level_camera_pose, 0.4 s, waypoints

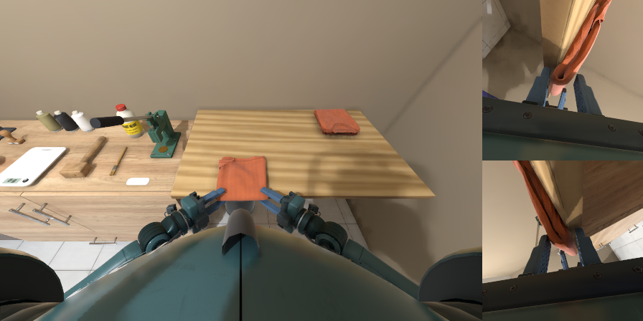R 77 473 259, -71 21 67, -1 95 -31, 38. L -66 473 257, 71 23 67, 1 -95 31, 37. Base. Head 0 49. Camera 1278, 0 75 66, 100 0 0
R519618315429521567499595469038 L483618314571523567501405531037 B500500500 E500500

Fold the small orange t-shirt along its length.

R519619314429521567500595470020 L483619314571523567501405531018
